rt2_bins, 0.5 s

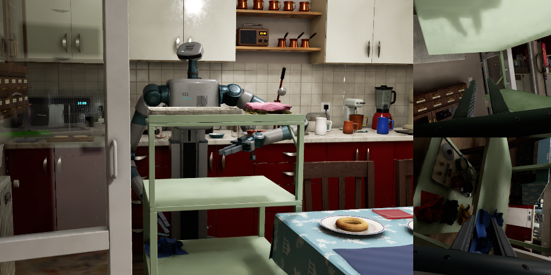R 387 -194 518, 83 35 -44, 47 2 88, 36. L 531 77 947, 50 -85 -17, 86 51 0, 26. Base. Camera 2793 -467 1301, -97 20 -12, 20 98 1

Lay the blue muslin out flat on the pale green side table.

0 151 131 123 110 130 142 183 128 128 128 128 128 128 203 128 128 128
